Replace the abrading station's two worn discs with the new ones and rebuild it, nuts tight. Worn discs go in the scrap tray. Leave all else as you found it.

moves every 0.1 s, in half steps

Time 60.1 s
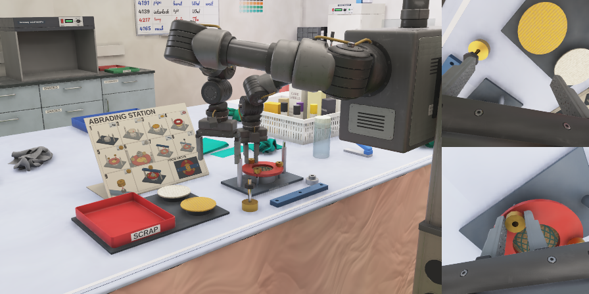C516 R528630664500600500596500528027e583537640 L498606592500600500407500537110e481513539

R500498503500372500500e499498498
R500498503501374502500e502500503
R500498503501374502500e502500503
R500498503500376500500e499500498
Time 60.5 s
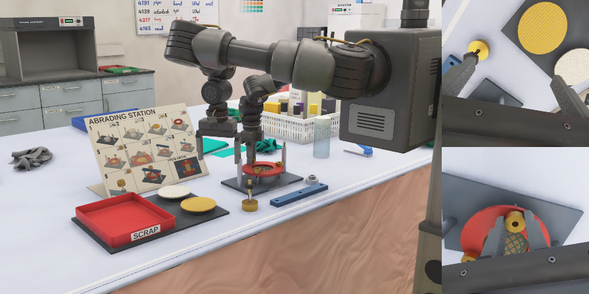C516 R528630664500600500529500596027e583537640 L498606593500600500407500537110e481513539

R500498503500374500500e500496500
R500498503500374500500e503496500
R500498503500376500500e503498500
R500498503500376500500e502502499
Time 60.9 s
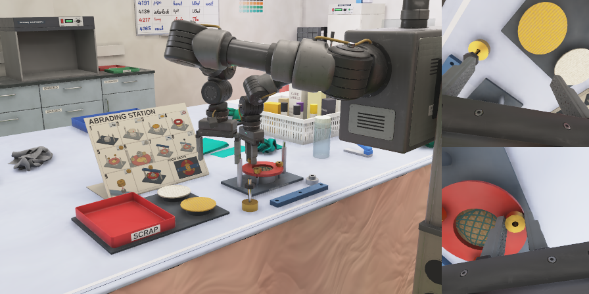C516 R528630664500600500445500584027e583536640 L498606592500600500407500537110e481513539

R500498503500374500500e501494502
R500498503500374500500
R500498503500400500500
R501498502500446500500
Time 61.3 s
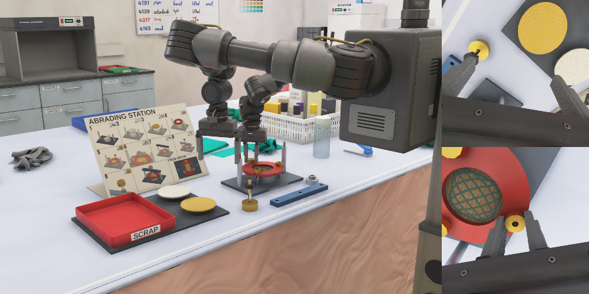C516 R528630665500600500403500524027e583534641 L498605592500600500407500537110e481513539

R501498502500482500510
hold
R500500500
hold
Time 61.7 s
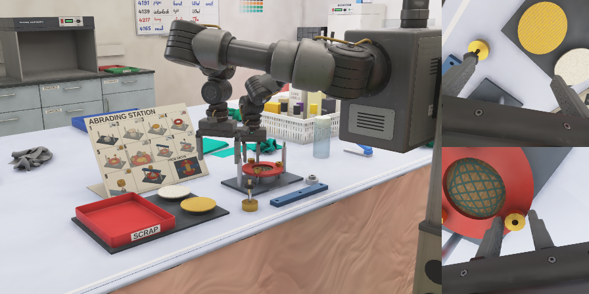C516 R528630665500600500400500510037e583533641 L498606593500600500407500537110e481513539

R499500498500528500500
R500500500500574500500
R500500500500610500500e498534487
R502500499500624500500
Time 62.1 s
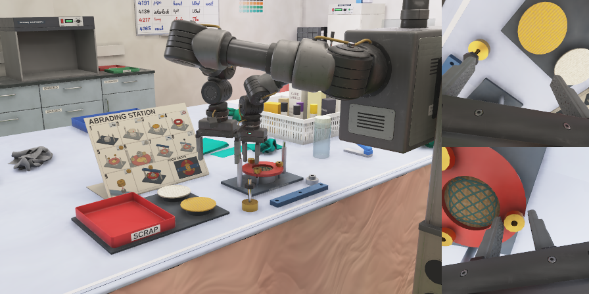C516 R527630665500600500408500540037e583536640 L498606593500600500407500537110e481513539

R502500499500626500500
R502500499500624500500
R502500499500624500500e495518484
R500500500500626500500e497506492
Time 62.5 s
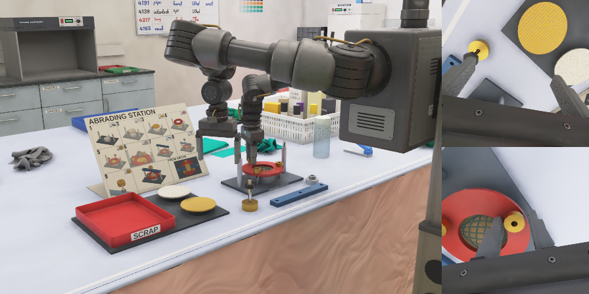C516 R528630665500600500482500598037e582542636 L498606593500600500407500537110e481513539

R501500502502626499500e501496502
R500500500500624500500e500500500
R500500500500626500500e500500500
R500498500500626500500e499500498
